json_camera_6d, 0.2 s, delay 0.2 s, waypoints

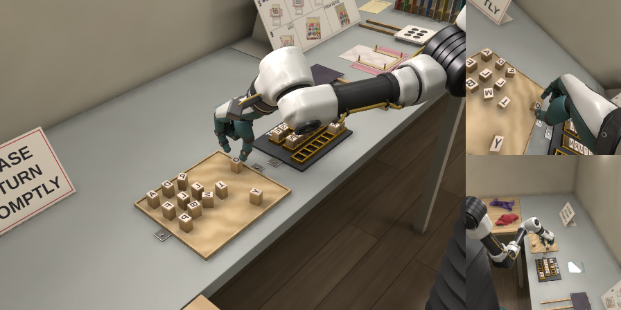R 4 -8 917, 3 79 61, -73 -39 55, 14, tips 15 27 124, 15 68 125, 6 44 74, -10 40 66, -21 39 59. Base. Camera 604, -3 -80 -60
{"arm": {"position": [0.004, -0.008, 0.917], "rotation": [-0.679, 0.463, -0.570, -0.733, -0.393, 0.555], "gripper": 0.014, "thumb": [0.015, 0.027, 0.124], "index": [0.015, 0.068, 0.125], "middle": [0.006, 0.044, 0.074], "ring": [-0.010, 0.040, 0.066], "little": [-0.021, 0.039, 0.059]}, "base": [0.000, 0.000, 0.000]}

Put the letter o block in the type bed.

{"arm": {"position": [0.006, -0.007, 0.919], "rotation": [-0.679, 0.462, -0.570, -0.733, -0.394, 0.554], "gripper": 0.014, "thumb": [0.015, 0.027, 0.124], "index": [0.015, 0.068, 0.125], "middle": [0.006, 0.044, 0.074], "ring": [-0.010, 0.040, 0.066], "little": [-0.021, 0.039, 0.059]}, "base": [0.000, -0.001, 0.001]}
